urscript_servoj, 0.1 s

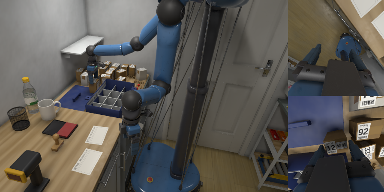R joints -11 33 51 0 -84 8, 611 -116 919, 0 -1 -100, 5 -100 1, 80. L joints 75 -6 119 0 -113 -40, 160 510 1000, 0 0 -100, 56 -83 0, 94. Torso joints 833. Base. Camera 11 1117 1639, 14 -83 -53, -98 -21 6
servoj([-0.1874, 0.5774, 0.8868, -0.0046, -1.4679, 0.1379]) # right
rq_move(37) # right
servoj([1.3044, -0.1048, 2.0798, -0.0019, -1.9768, -0.7058]) # left
rq_move(0) # left
set_torso([0.833])
set_base([0.000, 0.000, 0.0000])

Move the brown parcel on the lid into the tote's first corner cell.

servoj([-0.1874, 0.5851, 0.8569, -0.0047, -1.4465, 0.1381]) # right
rq_move(45) # right
set_base([0.000, 0.000, 0.0001])
